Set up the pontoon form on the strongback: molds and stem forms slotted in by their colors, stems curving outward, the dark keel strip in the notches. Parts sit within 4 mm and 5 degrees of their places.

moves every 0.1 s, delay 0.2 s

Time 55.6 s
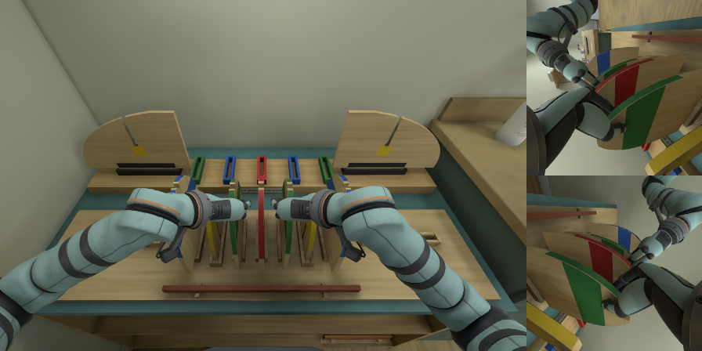C548 R510604324500571570400500500006t513526604i517545605m503545605e586611266 L481604324500571571400500500006t513473604i516454605m505454605e395598273 E500542

R500461500507501503500e497489517 L500460500506502500500e499482516
R501468504505500502500e496490515 L500468505505502501500e501485514
R500480510503500501500e497492512 L500480511503502501500
R500490518e497495510 L500490517502501500500
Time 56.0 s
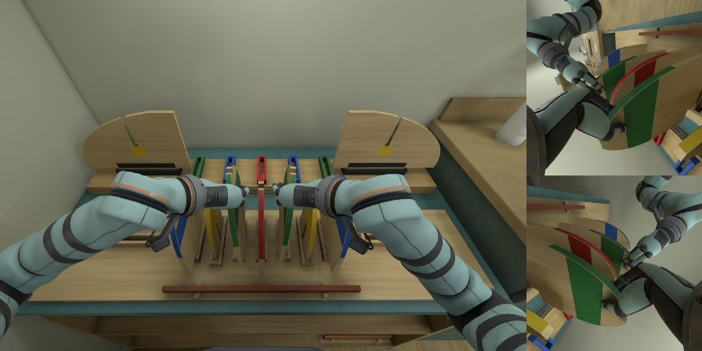C548 R510589325498565576400496501006t514526604i517545605m503545605e585606273 L481589325502565576400499504006t514472604i516454605m505454605e395591280 E500542

R500496523 L500496523
R500499529 L500499529
R501499535 L500499535
R501498540 L500498540
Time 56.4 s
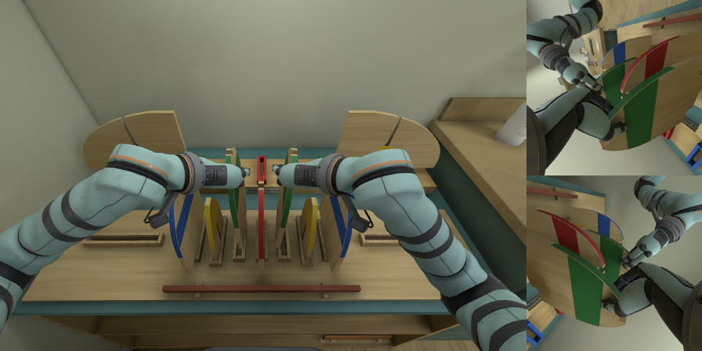C548 R510586334498564577400496501006t514526604i517545605m503545605e584603278 L481586334503564577400498505006t515472604i516454605m505454605e396588283 E500542

R501499544e489492514 L500499544
R502499546 L498499546
R504499546 L495499546e515494513
R509499544 L491498544e514494511
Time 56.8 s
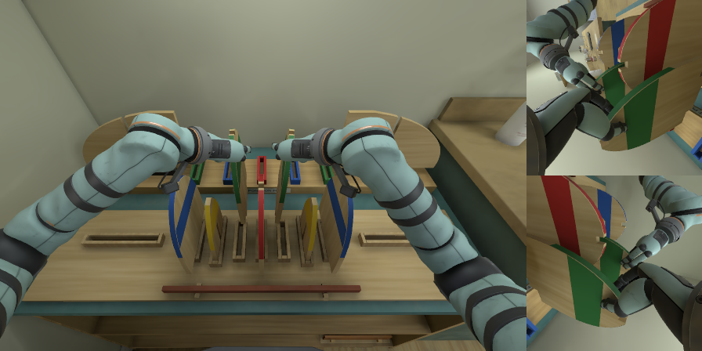C548 R511586355498564577400496501006t514526604i517545605m503545605e580598284 L481587356503564577400498505006t515472604i516454605m505454605e401585289 E500542

R515499540 L486498540
R521498535 L480499535
R527498531 L474499530
R533498525 L467498525
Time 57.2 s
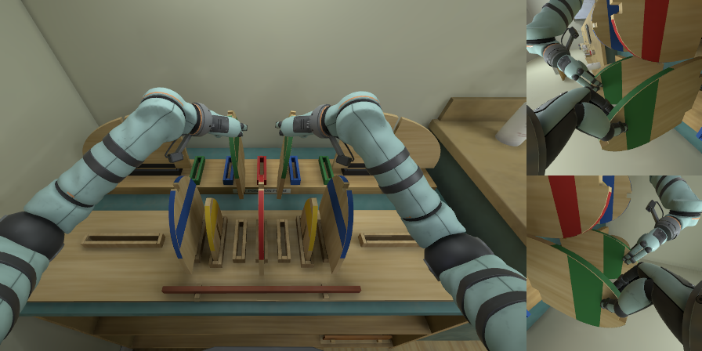C548 R516587372498564577400496501006t514526604i517545605m503544605e578592289 L476587372503564577400498505006t515472604i516454605m505454605e405581292 E500542

R538499520 L462498521
R541499515 L460498515
R541498511 L459498510
R537497507e508497498 L463498506
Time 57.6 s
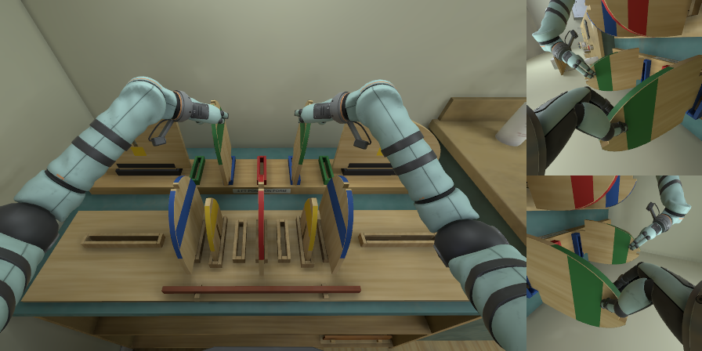C548 R531588383498564577400496501006t514526604i517545605m503544605e583588290 L462588384503563577400498505006t515472604i516454605m505454605e402578292 E500542

R533497504e506498499 L468498504
R527498503e507496499 L474497503
R521498502 L479497502
R514498501 L486498501
